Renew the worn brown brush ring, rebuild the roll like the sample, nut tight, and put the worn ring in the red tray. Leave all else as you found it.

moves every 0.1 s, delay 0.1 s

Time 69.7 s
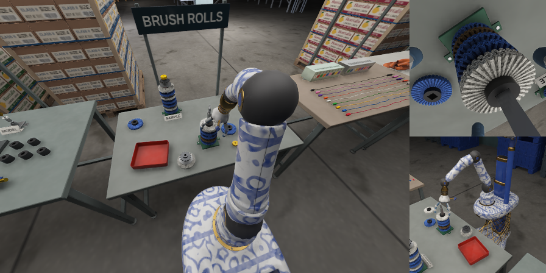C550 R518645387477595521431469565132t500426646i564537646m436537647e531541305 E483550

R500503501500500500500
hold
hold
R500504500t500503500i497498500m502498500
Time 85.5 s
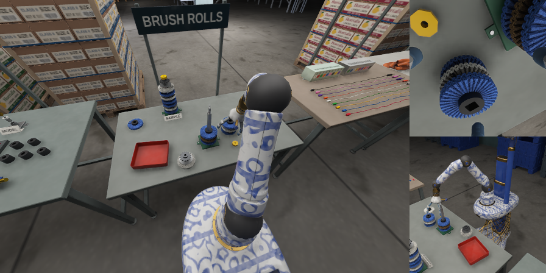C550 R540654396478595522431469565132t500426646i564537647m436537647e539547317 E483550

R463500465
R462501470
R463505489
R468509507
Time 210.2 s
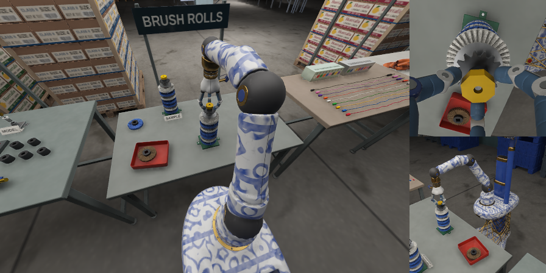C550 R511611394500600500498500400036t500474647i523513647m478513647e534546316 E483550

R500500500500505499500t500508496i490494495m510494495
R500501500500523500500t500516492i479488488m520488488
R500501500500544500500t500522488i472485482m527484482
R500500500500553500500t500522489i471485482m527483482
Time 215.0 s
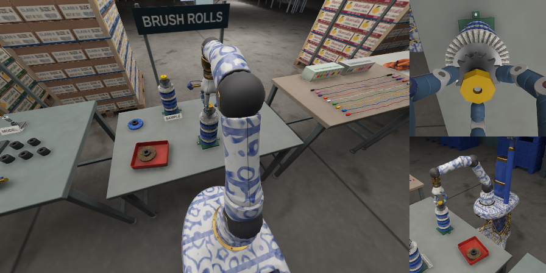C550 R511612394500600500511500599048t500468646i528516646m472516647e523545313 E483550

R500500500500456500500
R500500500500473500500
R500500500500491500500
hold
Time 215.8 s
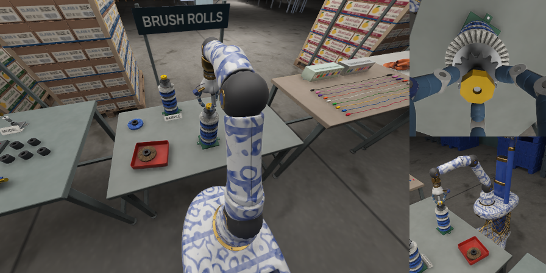C550 R511612394500600500472500596039t500472646i524514646m476514647e525545313 E483550

Rt500505500i496498500m501499499
R500500500500513500500t500509495i488493493m514492492
R500501500500534500500t500521488i474485482m528483481
R500501500500549500500t500522488i472486482m528482482
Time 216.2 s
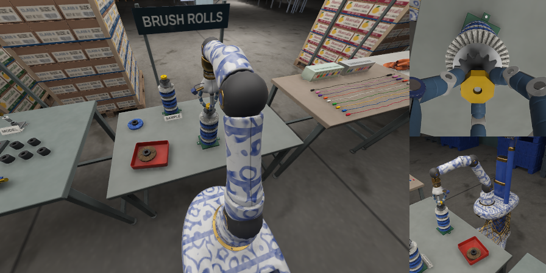C550 R511612393500600500498500600031t500476645i522508645m481515645e524545313 E483550

R500500500500554500500t500519490i472491484m524481483
R500500500500554500500t500521489i467492481m525476481
R500500500500555500500t500524487i463493478m526472478
R500501500500546500500t500525486i461495476m525469476
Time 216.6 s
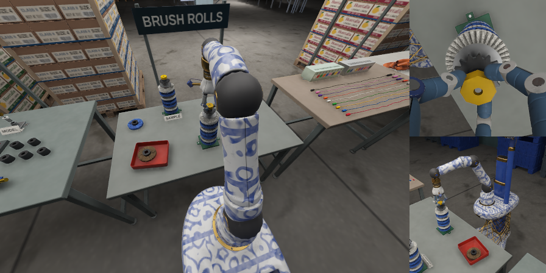C550 R511612393500600500572500570031t500477645i524500644m489521644e521545313 E483550

R500500501500488500500i460501477m521463476
R502499498500471500500i463506481m518459476
R503499497i465505481m522460475
hold
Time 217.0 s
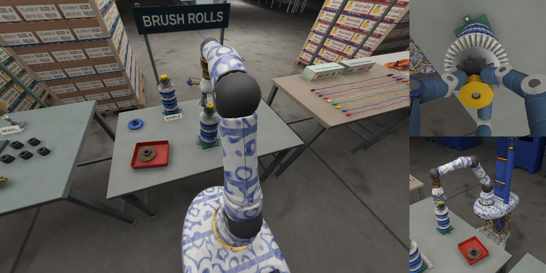C550 R511612394501600500564500576029t500478644i518502643m482521645e521545313 E483550

Ri466504481m525460473
Rt501524486i466506481m525459473
R504499497499503501500
R504499497499507501500t501524486i466508482m524457473
R505499496500514500500
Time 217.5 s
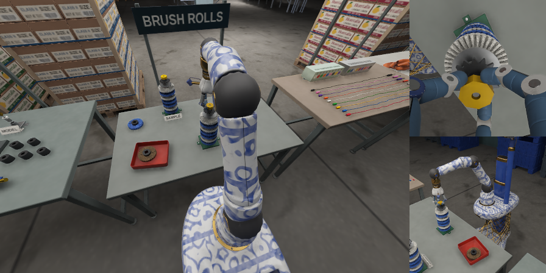C550 R511612394501600500570500572029t500479644i518501643m483521645e521545313 E483550

R504499496500520500500t501524486i465511482m523455472
R504499497500523501500
R504499497500523501500
R504499497500517501500
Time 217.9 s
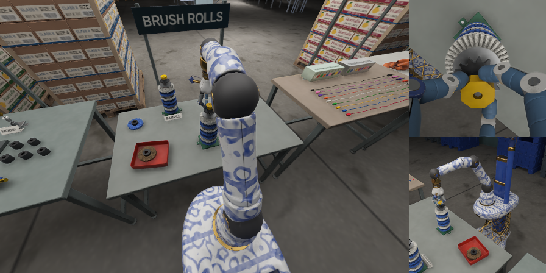C550 R511613394501600500587499550029t500480643i521497642m490525643e520545312 E483550

R504498498499512500500t501523487i462516482
R503498498499510500500t501522487i461516482
R503498498500509500500t502523487
R504498498501508500500t502522487
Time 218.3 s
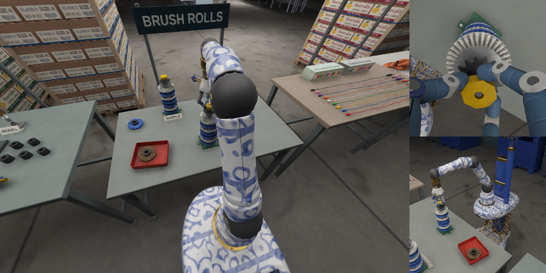C550 R511613393500600499593500536029t500480643i521495642m494526642e519546313 E483550

R503498498500510500500t502522487i461517482
R503498498500516500500t502523487i461517481
R503498498500521500500t502522487
R504497498500523500500t502523487
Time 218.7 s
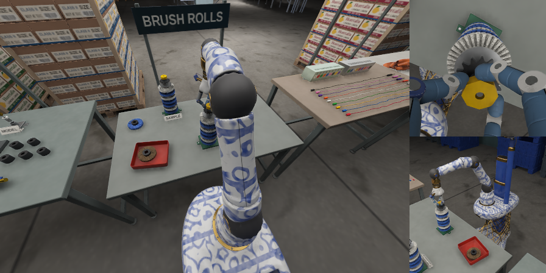C550 R511613394500600500599500516028t500480643i519494641m498527641e519546313 E483550

R503497498500523499500t502523487
R503497497500517499500t500523488i471501483m513467482
R503496494500511499500t500526487i471501484m516465481
R502496494500509499500
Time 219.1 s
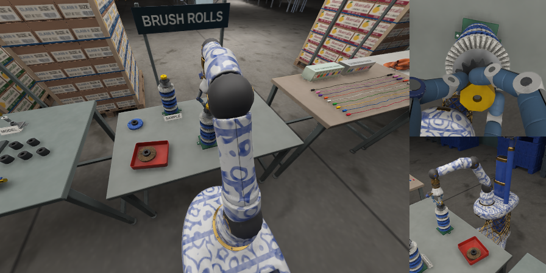C550 R511613394500600500600500490025t500480643i514489638m502524639e518546313 E483550

R501496494500508500500
R501496493500508500500
R500496493500507499500i475505486m509469485
R500496493500504498500t500525486i477507488m507471487
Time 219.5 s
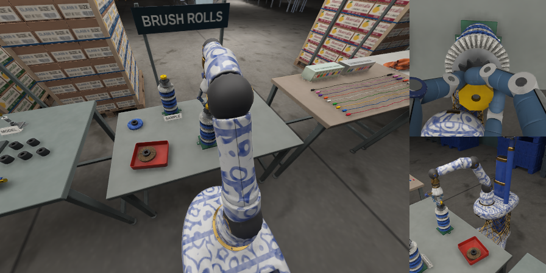C550 R511613394499600500598501479025t500479645i512486638m506522638e517546312 E483550

Rt500523488i479509490m505472489
Rt500522489i480509492m503473491
Rt500521489i481510492
R500496493500500499500t500520490i484506493m504477492
R502495492500498499500t500513494i490510497m498481497
R504494491500495499500t500499500i504518505m484490505
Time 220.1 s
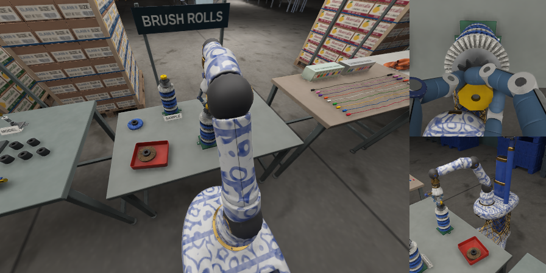C550 R512613394499600500598501480026t500478645i513486638m506522638e518546312 E483550

R504494491t500491501i515524508m472497508
Rt500490501i517526508m467499508
Rt500493500i512524505m468499506
R500500499500495500500i505516501m484497502
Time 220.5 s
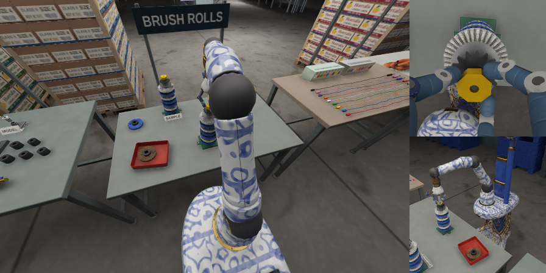C550 R513612393500600500598500483045t500468647i529509646m479519646e518545312 E483550

R500500500500476500500t500501500i499505500m496497500
R500499500500458500500i496500500m502497500
R500499500500450500500i497497500
R500500500500449500500
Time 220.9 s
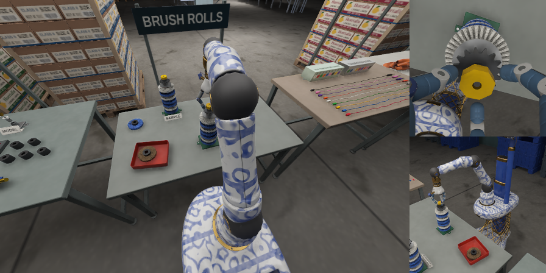C550 R513612393500600500593500536050t500468647i529517647m471516647e520545312 E483550

R500500500500449500500m501500500
R500500500500453500500
R500499500500473501500
R500499500500492500500
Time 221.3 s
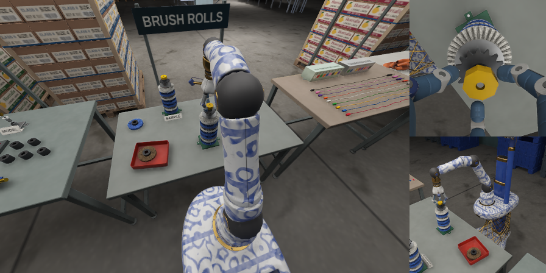C550 R512612393500600500557500582049t500468647i528517647m471516647e522545312 E483550

R500500500
hold
hold
Ri499499500
R500500500500503500500t500506500i494497500m506497500
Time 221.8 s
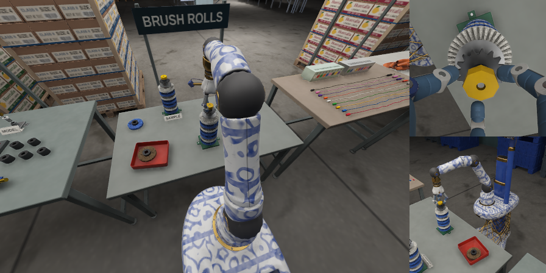C550 R513612393500600500554500584049t500468647i528516647m471516647e522545312 E483550

R500500500500505500500t500512500i490494500m511494500
R500500500500504500500t500512500i489494500m511494500
Rt500502499i494497498m504498498
Rt500513492i477487487m517490489
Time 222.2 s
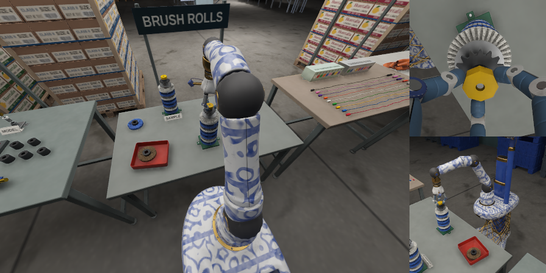C550 R512611393500600500559500581033t500477647i524514649m480512647e522545312 E483550

Rt500526483i463478472m531482475
Rt500531480i458475465m535480470
R501498499500501500500
R501498499500507500500m534482472
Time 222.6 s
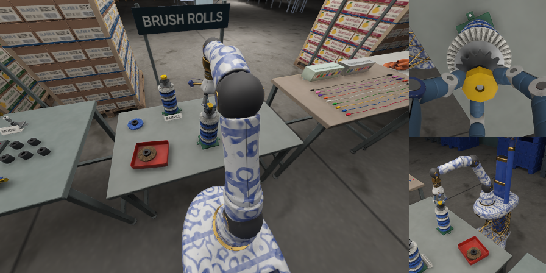C550 R512612393500600500559500581030t500478645i523514646m482509644e522545312 E483550

R501498499500513500500i459475465
R501498500500516500500
R501498500499516500500
R500498500499516500500i455480465m530479474
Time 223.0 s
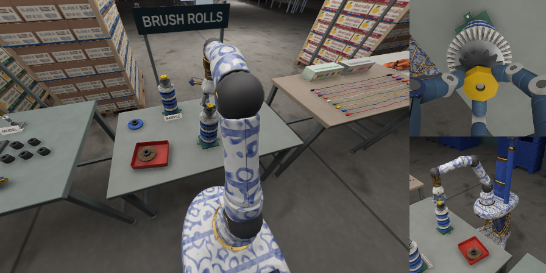C550 R513612392499600500573501569030t500478645i527510646m486512643e522545312 E483550

R500498501500516500500i453482465m527478475
R499498502500513500500
R499498502500509499500i450486465m523476477
R500500501500497500500
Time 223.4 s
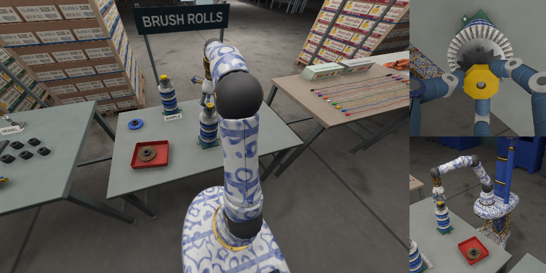C550 R513612392499600499584501554030t500478645i530506646m490514643e521544312 E483550

Rt501529481i449488464m522474477
hold
Rt501529482i449488464m522474477
hold
R500499501500500500500t501516492i468492485m514487490
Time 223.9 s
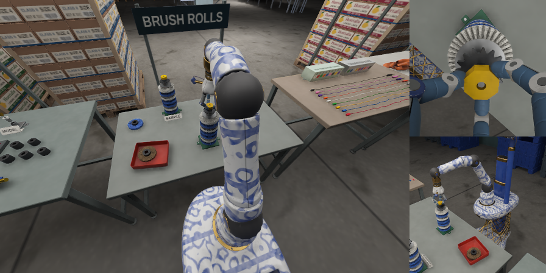C550 R513612392499600500581501558030t500478644i529508646m488513643e521544311 E483550

R500499501500497500500t500500499i500499500m501500500
R500499501499496499500t500499500i501500500m499500500
Rt500499500i501500500m499500500
R500499500500500500500t500499500i500501500m499501500
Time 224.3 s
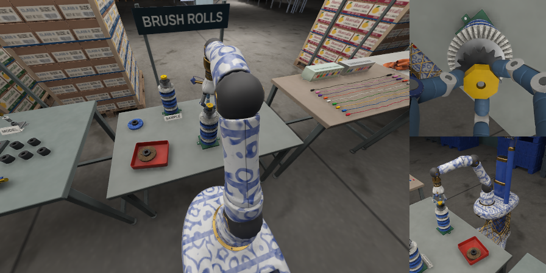C550 R513612392499600499578501562035t500475645i531508647m486514644e521544312 E483550

Rt500499500i501501500m499501500
R500495500t500490501i505507500m487505501
R500486500t500481501i509513499m481507502
R500473500t500484501i506511500m481507502
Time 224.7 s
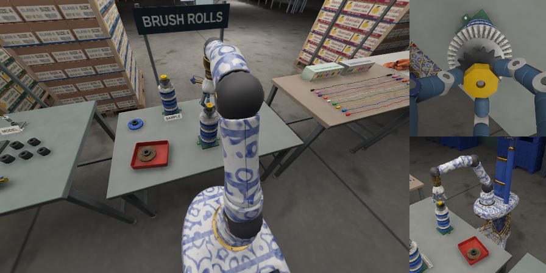C550 R513610392499600500579501562046t500469646i534513647m480516645e522544311 E483550

R500462500t500492501i502506500
R500457500m493502501
R500456500i499501500
R500462500
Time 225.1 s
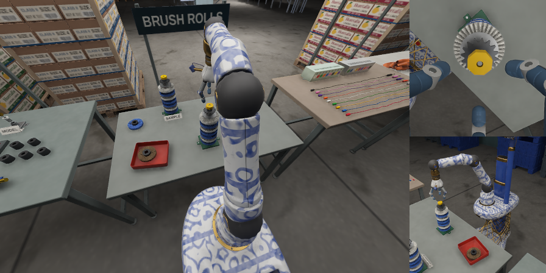C550 R513591392499600500579501562070t500457647i538521647m464522647e522545313 E483550

R500471500
R500482500
hold
hold
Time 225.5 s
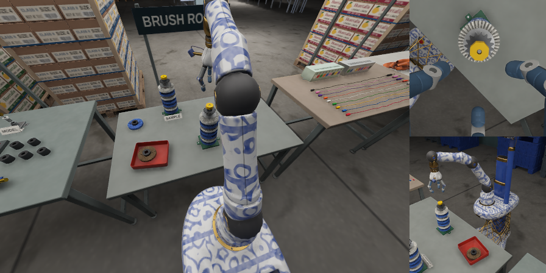C550 R513582392499600500579501562070t500457647i538522647m463522647e522547316 E483550

R500500500
hold
hold
hold
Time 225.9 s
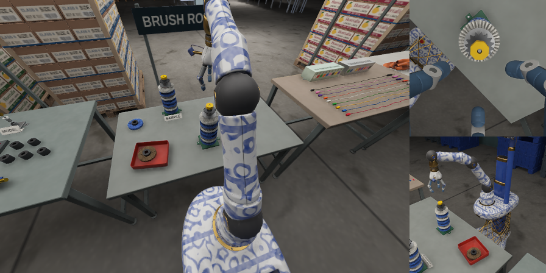C550 R513582392499600500579501562070t500457647i538522647m463522647e522547316 E483550

hold
hold
hold
hold
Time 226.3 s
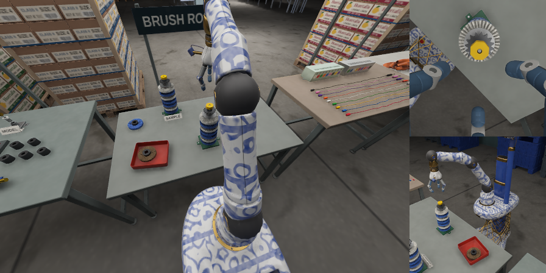C550 R513582392499600500579501562070t500457647i538522647m463522647e522547316 E483550

done
